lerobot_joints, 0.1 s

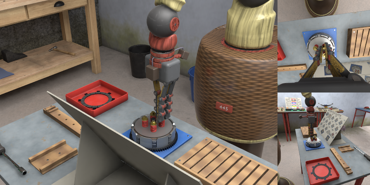R joints 12 7 41 106 -1 25 3, 458 -95 94, 1 -1 -100, 25 97 -1, 6. Torso joints 271. Camera 1154 331 620, -71 -51 -49, -57 82 -3
{"j1.pos": 12.3, "j2.pos": 6.7, "j3.pos": 41.1, "j4.pos": 106.4, "j5.pos": -1.2, "j6.pos": 25.4, "j7.pos": 3.1, "grip.pos": 5, "t1.pos": 271.5}

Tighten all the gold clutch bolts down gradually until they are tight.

{"j1.pos": 12.4, "j2.pos": 7.5, "j3.pos": 41.5, "j4.pos": 106.0, "j5.pos": -1.3, "j6.pos": 24.6, "j7.pos": 3.9, "grip.pos": 0, "t1.pos": 270.8}
